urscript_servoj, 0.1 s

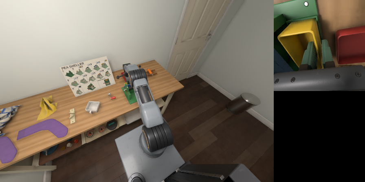R joints 10 66 55 0 59 81, 655 -108 60, -1 1 -100, 100 -2 -1, 14. Torso joints 584. Base. Camera 7 131 756, 56 -29 -78, -46 -89 0
servoj([0.1810, 1.1529, 0.9666, 0.0055, 1.0312, 1.4067])
rq_move(216)
set_torso([0.584])
set_base([0.000, 0.000, 0.0000])

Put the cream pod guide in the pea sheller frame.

servoj([0.1810, 1.1457, 0.9693, 0.0055, 1.0353, 1.4068])
set_base([0.000, 0.000, -0.0006])
